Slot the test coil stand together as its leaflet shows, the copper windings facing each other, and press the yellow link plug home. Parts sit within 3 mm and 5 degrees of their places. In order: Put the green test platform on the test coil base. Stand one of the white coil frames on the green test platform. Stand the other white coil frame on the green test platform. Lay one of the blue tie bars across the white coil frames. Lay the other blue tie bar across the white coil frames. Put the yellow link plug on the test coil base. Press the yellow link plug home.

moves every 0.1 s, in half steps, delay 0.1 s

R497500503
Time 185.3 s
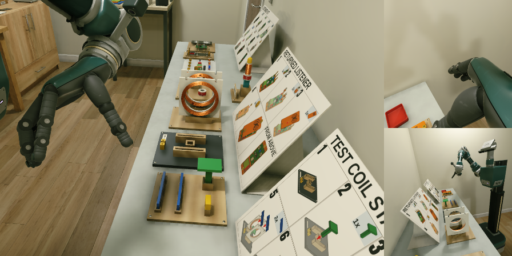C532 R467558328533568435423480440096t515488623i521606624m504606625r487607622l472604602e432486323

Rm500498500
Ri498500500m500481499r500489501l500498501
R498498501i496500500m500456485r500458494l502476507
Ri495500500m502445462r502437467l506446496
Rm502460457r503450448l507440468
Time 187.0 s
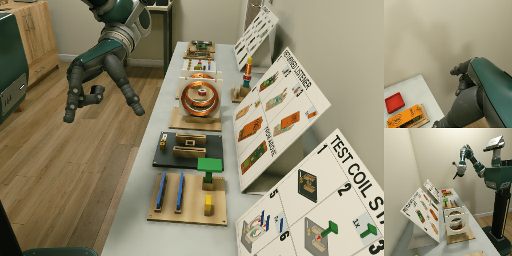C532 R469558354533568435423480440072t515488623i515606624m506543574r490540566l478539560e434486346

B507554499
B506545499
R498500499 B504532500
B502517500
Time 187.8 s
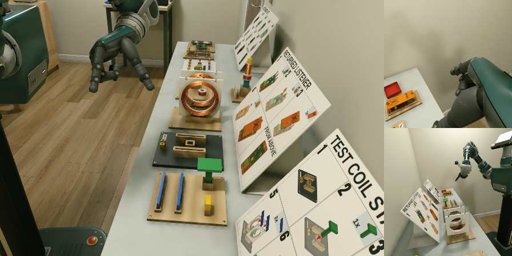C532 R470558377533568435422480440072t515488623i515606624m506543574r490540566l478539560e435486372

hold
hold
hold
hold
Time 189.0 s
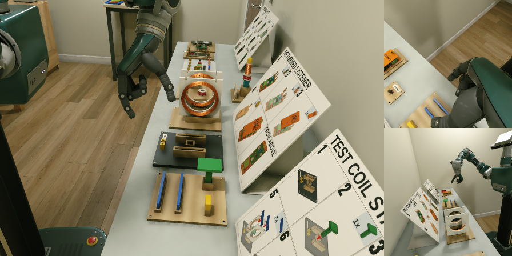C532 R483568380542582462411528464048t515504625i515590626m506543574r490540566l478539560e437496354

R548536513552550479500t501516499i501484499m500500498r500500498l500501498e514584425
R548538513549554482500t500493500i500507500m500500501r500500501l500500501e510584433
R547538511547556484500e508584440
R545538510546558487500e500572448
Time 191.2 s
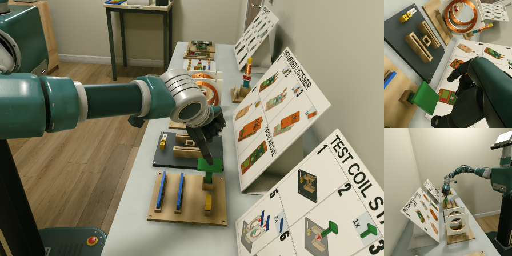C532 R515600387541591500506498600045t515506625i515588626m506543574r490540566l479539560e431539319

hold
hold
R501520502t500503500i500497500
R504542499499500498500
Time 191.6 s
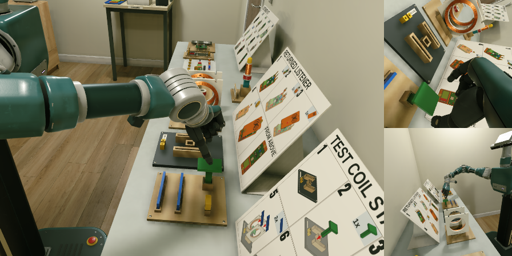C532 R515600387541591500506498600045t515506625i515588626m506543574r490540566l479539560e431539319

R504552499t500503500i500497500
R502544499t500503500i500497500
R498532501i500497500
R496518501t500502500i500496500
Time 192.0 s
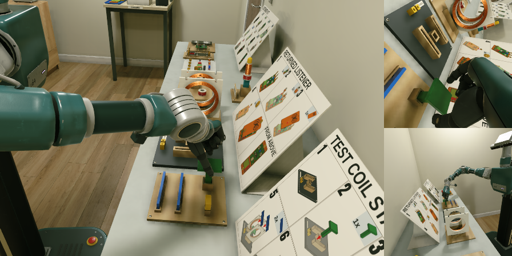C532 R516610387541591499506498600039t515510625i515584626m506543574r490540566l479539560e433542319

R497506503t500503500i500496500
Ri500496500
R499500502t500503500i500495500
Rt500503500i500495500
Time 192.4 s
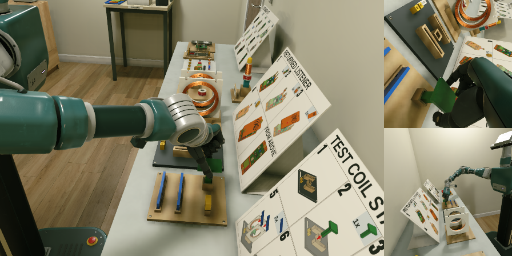C532 R516611387541591499506498600034t515512625i515579626m506543574r490540566l479539560e433543320

Rt500504500i500494500
Rt500504500i500494500
Rt500504500i500494500
Rt500501499i500497499
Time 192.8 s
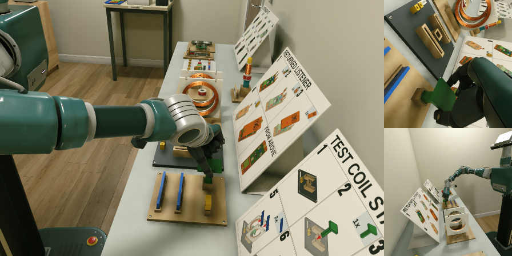C532 R516612387541591499506498600027t515516625i515573626m506543574r490540566l479539560e433543320

Rt500505499i500494498m500500499r500500499l500500499
Rt501510499i501490498m500500497r500500497l500500497
Rl501500497
R496498501t500511499m500500497r500500497
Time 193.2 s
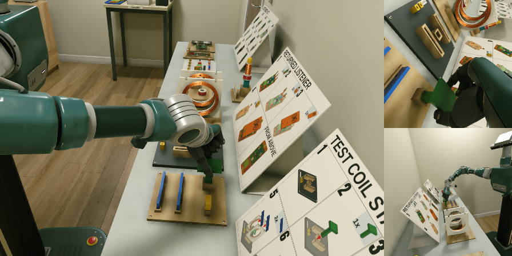C532 R516612387541591499506498600026t515516624i515571625m506543573r490540565l479539558e433543320

R496494501m500500497r500500497l501501498
R496476501i501490498m500500497l501500498
R497454505m500500497r500500497l500500498
R496428514m500500497r500500497l500500498
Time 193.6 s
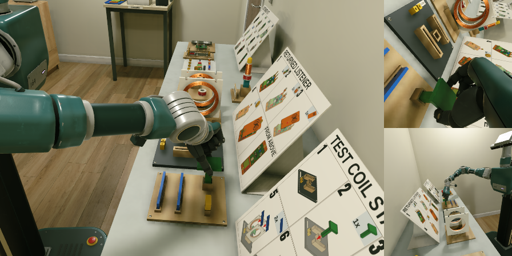C532 R516609386541591500506498600025t515517625i515571626m506543568r490540561l479540555e432543319

R489418528
R481428557m500500497r500501498l500501498
R474452582498500501500e522456525
R470478598e532462532
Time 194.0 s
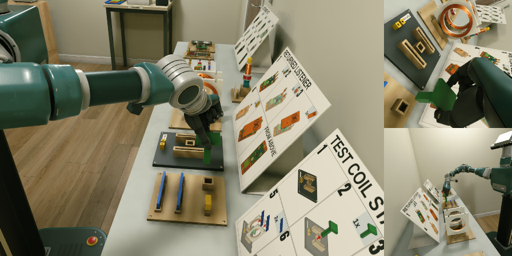C532 R513594394541591500506498600025t515517625i515571626m506544565r491540558l479540553e432537320

R469494603m500501498r499501499l500501499e537474533
R469510603
R469520601
R472532589m500501500r500501499
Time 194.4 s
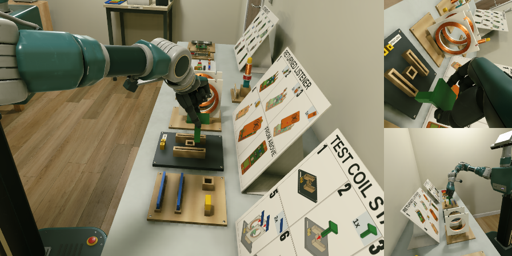C532 R508594415541591499506499600026t515517625i515571626m506544563r490541557l478541552e440530328

R475538574e540484547
R484540544e530512525
R491538519e520534505
R497524503e509530495
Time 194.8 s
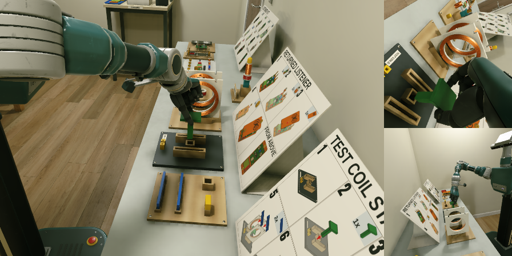C532 R505602428541591499506499600026t515517625i515571626m506545563r490542556l478541551e448526338

hold
R497500503
hold
hold
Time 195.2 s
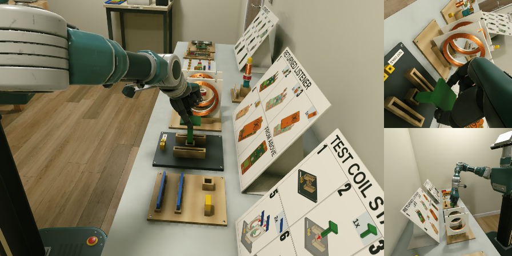C532 R504604428541591499506498600026t515517625i515571626m506545563r490542556l478541551e450529337

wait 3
R498500501
hold
hold
R499498502
hold
hold
R498500507498502501500
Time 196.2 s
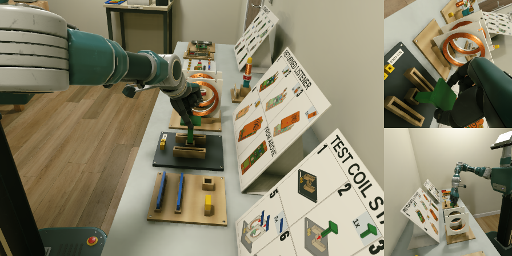C532 R505604427541591499506498600026t515517625i515571626m506545563r490542556l478541551e450530337

R500502508497502503500
R500502508
R499504504498500501500
R497506503
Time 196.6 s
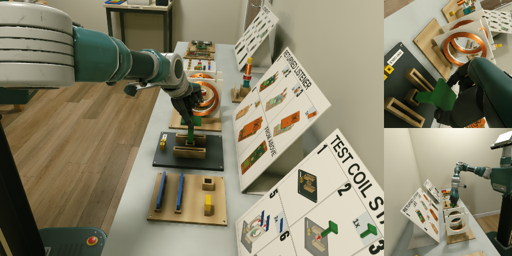C532 R505605428540592498506500600026t515517625i515571626m506545563r490542556l478541551e451529339

R497508503
R497510503e506518500
R499514502e505524494
R498518501e505526494
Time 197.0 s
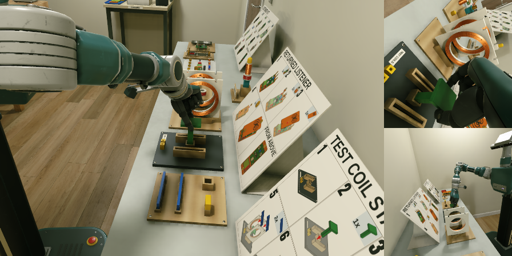C532 R505607428540592497506500600026t515517625i515571626m506545563r490542556l478541551e451530339

R498520501e505526496
R497518503e505526496
R497514503e503520495
Re501512498
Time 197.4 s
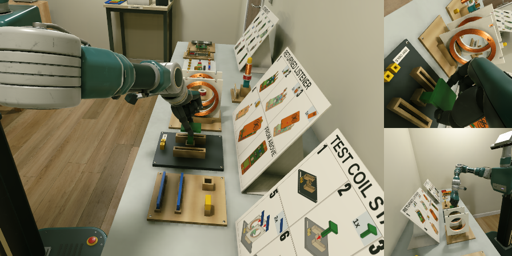C532 R505611428540592497506500600026t515517625i515571626m506545563r490542556l478541551e452535338

hold
hold
Rt501507499i500493499r500501499
R499498502t500502500i500498500r500501500
Rt500499500i500501500r500499500
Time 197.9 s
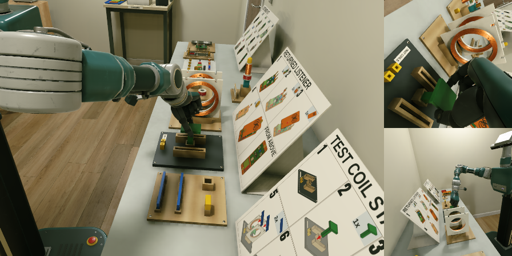C532 R505611428540592497506500600026t515517625i515571626m506545563r490542556l478541551e453536338

Rt500499500r500499500
Rt500498500i500502500
Rt500498500i500502500
Rt500495500i500507500m500499502r500500502l500499501
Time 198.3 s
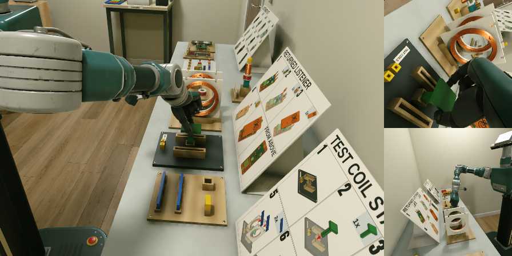C532 R505611428540592497506500600030t515515625i515574626m506545563r490542556l478541551e453536338

R496494501t500493500i500510500m500499505r500499504l500499504
R496484501t500496500m500500506l500499503
R497472503m500500506r500499506l501499506
R499462502m500500505
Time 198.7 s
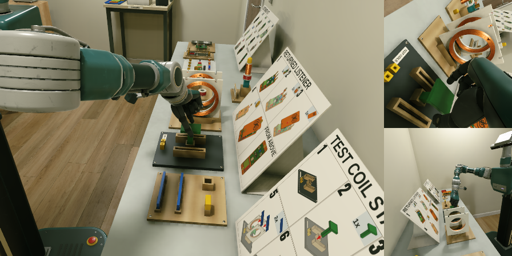C532 R505609428540592497507500600040t514509625i515583626m506545568r490541560l478540555e452536338

R498456501m500499505r500500504
R496462501
R497472503r500500502l500500501
R497486503
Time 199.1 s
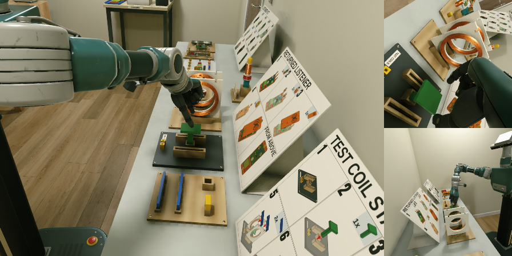C532 R505602428540591497507500600040t515509625i515584626m506544574r490540565l479539559e450533336

R499494502
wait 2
Ri500502500m500500501
Rt500495501i502507501m499501512
Rt500488500i505514500m498510532
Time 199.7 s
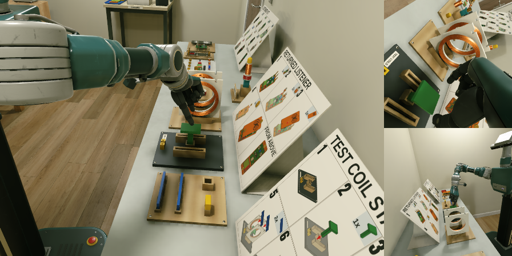C532 R505600428540592497507500600040t515509625i515585626m506543575r490540566l479539559e450533336

Rt501482499i506515499m499539546
Rt501484498i506514498m501559536
Rm502544517
Rm502525501
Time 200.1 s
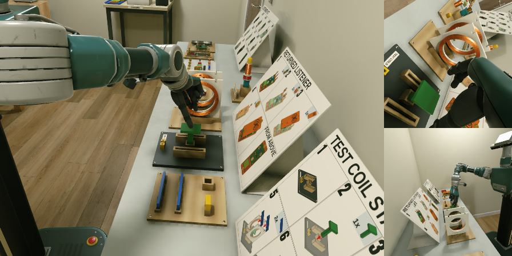C532 R505600428540592497507500600092t515490624i522604625m505590626r490540566l479539559e450533336

Rm500510500
Rm500506500
Rm500503500
R499496502t499509501i501496501m500495499
R499488502t499515501i501490501m500489499
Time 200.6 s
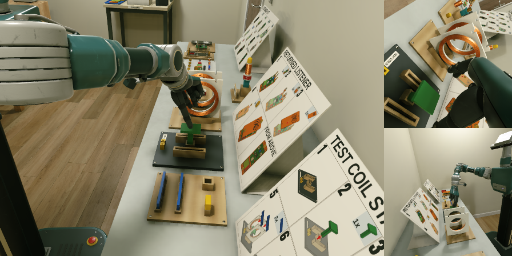C532 R505600428540592497507500600096t516488623i523606624m506606626r490540566l479539559e450533336

R498478507t500515501i500486501m500488500
R499468513t500513500i500488500m500487500
R500464521t500513500i500489500m500487501e504478515
R503462530498500499500t500514500i500489500m500488500
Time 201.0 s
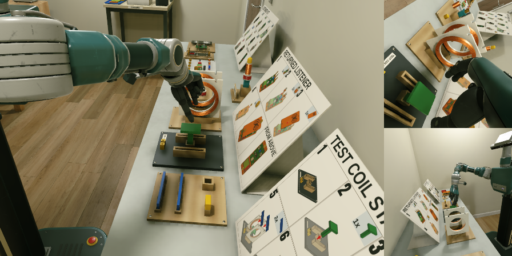C532 R505596429540592497507500600072t515505624i524591626m506592625r490540566l479539559e450531337

R503462539t500507500i500489500m500488500
R505466546499500498500t500504500i500489500m500490500
R506468550t500502500i500495500m500495500
R505474553t500503500i500496500m500497500
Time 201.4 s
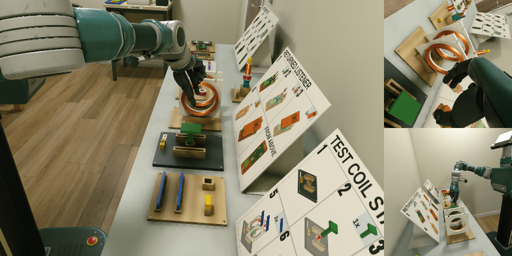C532 R507589436541591497507501600046t515516624i524577626m506577625r490540566l479539559e453526343

R505476555499500498500t500503500
R506478557i500497500m500497500r500500499
R506480559t500501500i500499500m500499500r499500500
R506484559501500498500t500501500
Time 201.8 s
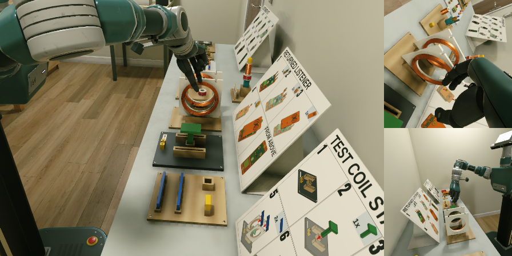C532 R509584447542591496507501600039t515519624i524573626m506573625r490540566l479539559e457522352

R506488559i500501500
R508492556499500498500e515486552
R507494552499500498500r501500500e515488552
R505498546499500496500e513494544
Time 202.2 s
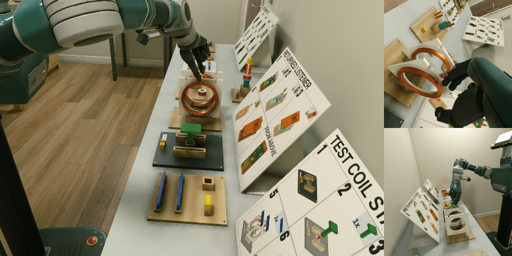C532 R511581459542591496507501600038t515520624i524573626m506573625r489540566l479539560e461520362

R503506539
R501514527
R501518516
R498518507
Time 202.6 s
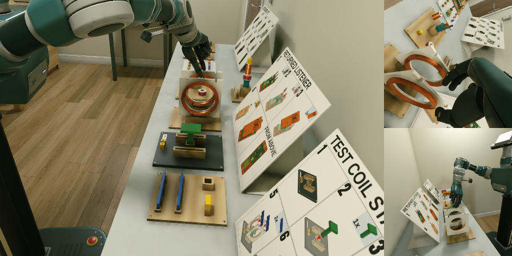C532 R512582466544590496507501600038t515520624i524573626m506573625r490540566l479539560e463519370

R497514503
R496508501
hold
hold
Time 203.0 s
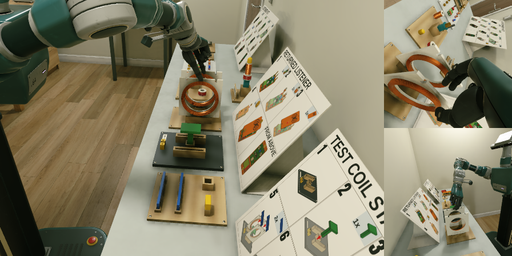C532 R512585467544590496507501600038t515520624i524573626m506573625r490540566l479539560e464520371

hold
R500512500501500498500t500504500i500495500m500496500
R501524502t500505500i500494500m500495500
R495530506502498499500t500505500i500494500m500495500e523566485
R497522503502500499500t500504500i500494500m500495500e533616470
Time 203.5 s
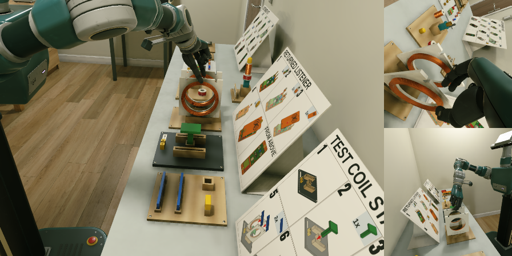C532 R512587467545589497507501600034t515522624i524571626m506571625r490540566l479539560e464521371

R503516495t500504500i500494500m500495500e525604472
R503506495t500504500i500494500m500495500e511556488
R497502503t500505500i500494500m500495500e504520499
Rt500505500i500494500m500495500
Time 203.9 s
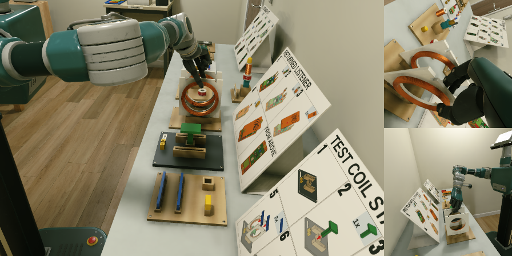C532 R513591466545589497507500600020t515528624i524562626m506564625r490540566l479539560e469538366

Rt500504500i500493500m500495500
Rm500495500
Rt500500499i500499499m500495500
Rt500502500i499498499m500499500
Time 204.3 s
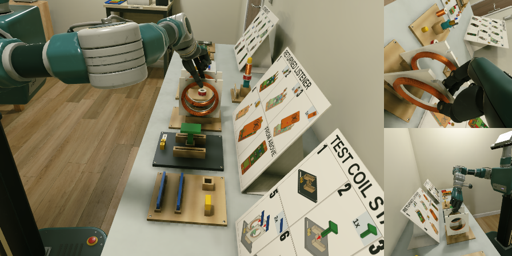C532 R513591467545589497507500600012t515531625i524557627m506558626r490540566l479539560e469539366

Rt500510498i499492498m500497498r500500499l500500499
Rt501517496i498489497m500495497r500500497l500500497
R498496501t502521493i497487496m500492496
R498478501i497488495r500500497l501501497
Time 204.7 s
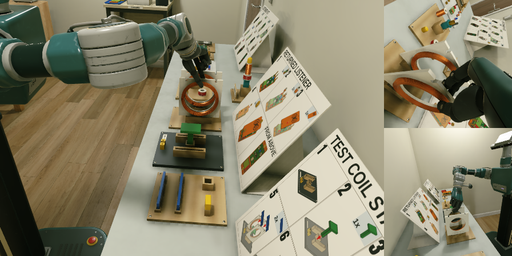C532 R513591467545589497507500600010t515532625i525556627m506557625r490540565l479539558e469539366

R498454501t502519493m499492496r500500497l501501498
R494422495499500496500i497487495l501501498
R487410485499500496500r500500497l500500498
R478422459498500494500
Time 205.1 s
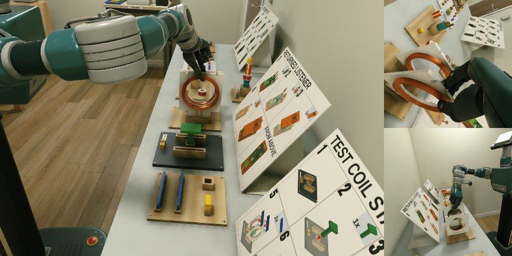C532 R513583466545589497507500600009t515532625i525556626m506556625r491540561l479540555e468535366

R469448430500500492500r499500497l500500498e464474431
R463482409500500492500
R462508403500500492500
R465534416498500492500r500501499l500501498
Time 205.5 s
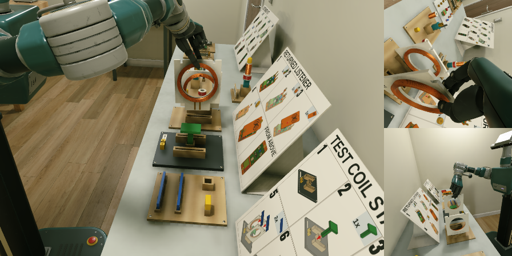C532 R507572453550587497507499600009t515532624i525556626m506557625r490540558l479541553e461530353

R473544435498500492500
R484544459
R492534473r500502499
R497520488
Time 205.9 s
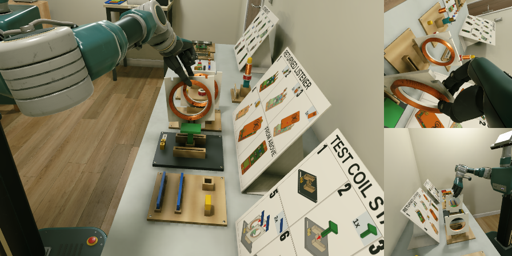C532 R502580438554584496507500600009t515532624i525556626m506557625r490541557l478541551e453536339

hold
hold
hold
hold
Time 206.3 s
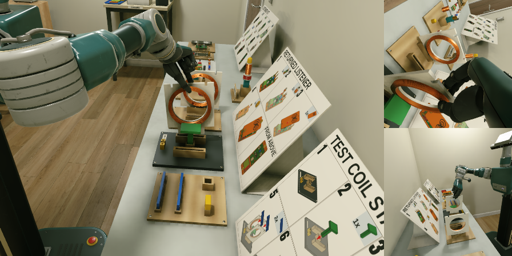C532 R502583437554584496507500600009t515532624i525556626m506557625r490542556l478542551e452538337

R499500504500502500500
R500500506500504500500
R498502509499504498500
R498502507
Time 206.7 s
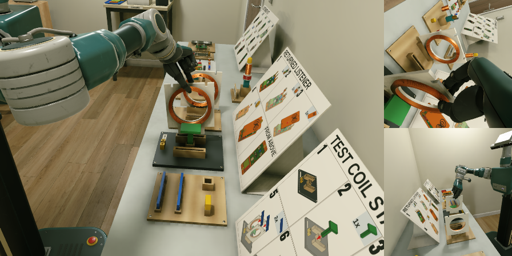C532 R502583437554584496508500600009t515532624i525556626m506557625r490543556l478542551e453538338

R497504505500502500500
R497506503
R494506502e501516498
R494506502e503526497
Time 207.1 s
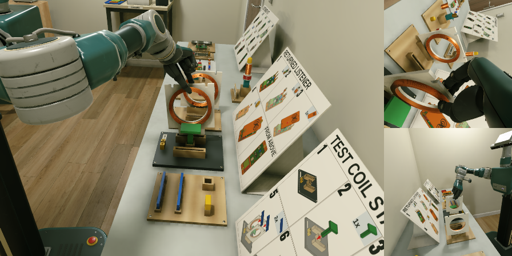C532 R503584438554584495510500600009t515532624i525556626m506557625r490543556l478542551e454538338

R492506502e503528495
R494506502e500520494
R502504501499500504500e501512498
R513502501501500510500
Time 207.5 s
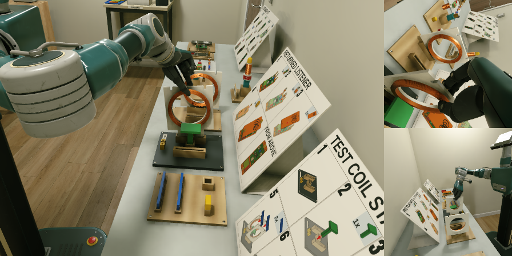C532 R502586438554584495510500600009t515532624i525556626m506557625r490543556l478542551e454543338

R511502503
R503500503
hold
hold
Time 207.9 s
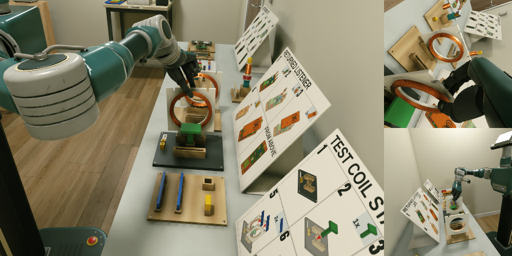C532 R504587438550587495510500600009t515532624i525556626m506557625r490543556l478542551e455544339

hold
R503502497503500503500
R509506493507500509500
R509512493
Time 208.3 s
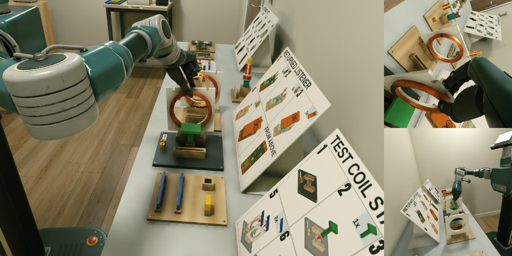C532 R504587438549587496510499600009t515532624i525556626m506557625r490543556l478542551e455544338

R503514497503500503500
R500516500
R499512502t504519494
R497506503
